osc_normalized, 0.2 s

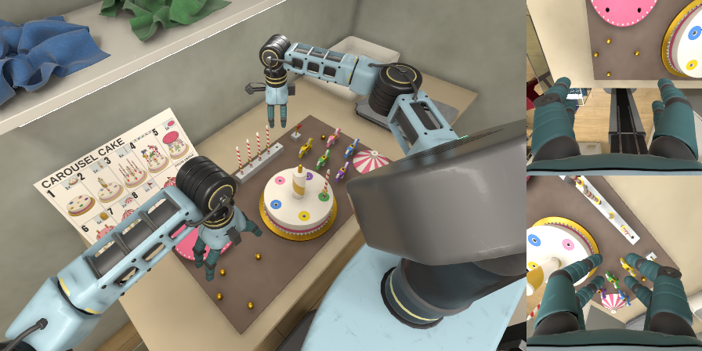R 582 -318 1075, -2 0 -100, 70 -72 -1, 30, tips 18 -23 131, 19 23 131, -19 22 131, -19 -23 131. L 340 76 1118, 0 0 -100, 0 -100 0, 112, tips 19 66 131, 19 -66 131, -19 -66 131, -19 66 131. Base. Camera 97 168 1664, 47 -39 -79, -69 -72 -6

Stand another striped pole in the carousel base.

[0.073, -0.011, -0.074, 0.000, 0.000, 0.000, 0.46, 0.000, 0.000, 0.000, 0.000, 0.000, 0.000, 0.000, 0.000, 0.000, 0.000, 0.000, 0.000, 0.000, 0.002, 0.000, 0.000, 0.000, 0.000, -1.00, 0.000, 0.000, 0.000, 0.000, 0.000, 0.000, 0.000, 0.000, 0.000, 0.000, 0.000, 0.000, 0.000, 0.000, 0.000]
